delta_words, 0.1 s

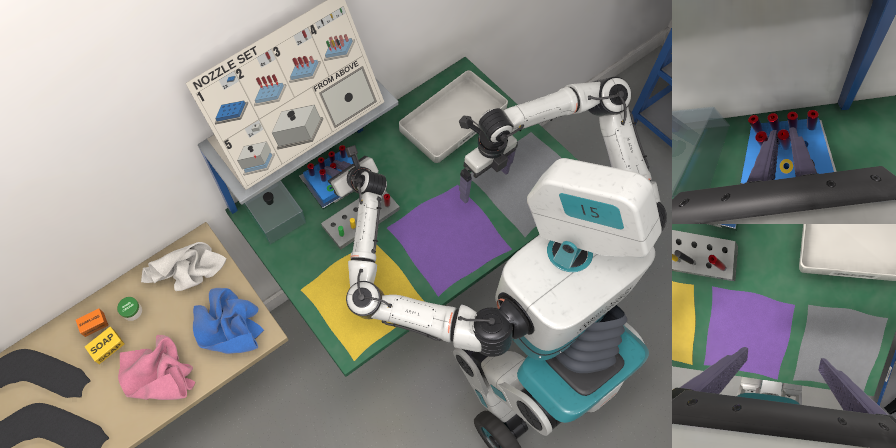R 244 1589 935, 0 100 0, 81 0 58, 128. L -166 1698 1074, -45 64 62, 81 0 59, 21. Base. Camera 1763, -8 88 46, 100 9 0

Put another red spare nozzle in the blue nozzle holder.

R right 0 L right 0 open 12 B500500500
